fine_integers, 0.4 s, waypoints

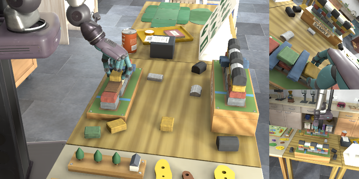R 357 -113 85, 0 0 -100, 97 -26 0, 35, tips 15 21 124, 24 71 126, 6 71 126, -10 43 56, -22 42 51. Base. Camera 332 -1174 627, 7 87 -49, 100 -8 0
35678,-11326,8505,24891,19155,47,3481,1535,2100,12440,2389,7084,12551,635,7078,12562,-1045,4323,5570,-2177,4160,5123,0,0,0

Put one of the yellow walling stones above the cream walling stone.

35445,-11948,9996,25163,18832,13,6513,1535,603,12437,2399,8583,12552,672,8630,12539,-992,4057,5994,-2177,4010,5423,0,5,0
